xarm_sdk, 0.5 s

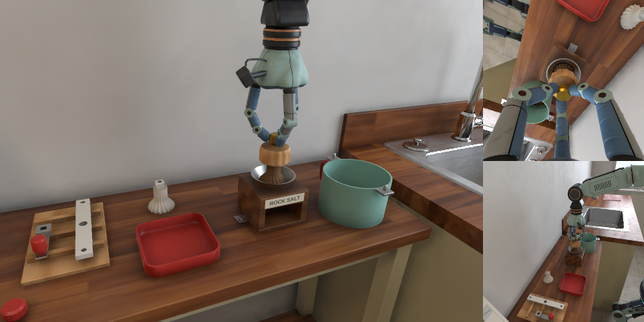R 462 -51 167, -1 -1 -100, 99 -16 -1, 19, tips 0 -18 146, 12 11 146, -18 6 146. Base. Camera -8 287 381, 79 -45 -42, -49 -87 3
arm.set_servo_cartesian([461.5, -51.4, 167.2, -179.6, 0.6, 80.9])
arm.set_gripper_position(116)
arm.move_thumb(0.0, -17.6, 146.1)
arm.move_index(12.1, 11.2, 145.7)
arm.move_middle(-18.0, 5.9, 146.0)
base.move(0.0, 0.0, 0.0)

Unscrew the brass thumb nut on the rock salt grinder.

arm.set_servo_cartesian([461.4, -52.4, 168.0, -179.6, 0.2, 109.3])
arm.set_gripper_position(23)
arm.move_thumb(0.0, 2.5, 135.1)
arm.move_index(-6.1, -9.5, 130.3)
arm.move_middle(10.5, -0.7, 130.5)
base.move(-0.1, 0.0, 0.0)
